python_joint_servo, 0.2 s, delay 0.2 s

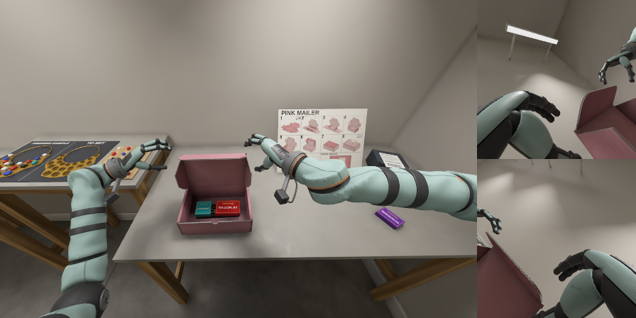R joints 79 68 -66 130 21 -50 104, 529 -51 268, 54 47 -70, 62 34 71, 61, tips 13 2 105, 17 77 105, 3 76 105. L joints 38 20 25 90 126 -87 -31, 572 220 232, 41 -80 -43, -24 36 -90, 58, tips 12 -4 105, 18 -75 106, 3 -75 105. Torso joints 210. Base. Camera 172 -2 544, 78 -2 -62, -2 -100 0
right.servo_j([1.379, 1.185, -1.149, 2.261, 0.361, -0.877, 1.821])
right.gripper.move(0.061)
right.move_thumb(0.013, 0.002, 0.105)
right.move_index(0.017, 0.077, 0.105)
right.move_middle(0.003, 0.076, 0.105)
left.servo_j([0.663, 0.346, 0.430, 1.571, 2.198, -1.518, -0.535])
left.gripper.move(0.058)
left.move_thumb(0.012, -0.004, 0.105)
left.move_index(0.018, -0.075, 0.106)
left.move_middle(0.003, -0.075, 0.105)
torso.move(0.210)
base.move(0.000, 0.000, 0.000)

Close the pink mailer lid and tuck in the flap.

right.servo_j([1.126, 1.179, -0.964, 1.977, -0.101, 0.001, 1.593])
right.gripper.move(0.054)
right.move_thumb(0.013, 0.004, 0.105)
right.move_index(0.017, 0.075, 0.105)
right.move_middle(0.003, 0.075, 0.106)
left.servo_j([0.663, 0.346, 0.429, 1.569, 2.198, -1.518, -0.536])
left.move_thumb(0.013, -0.004, 0.105)
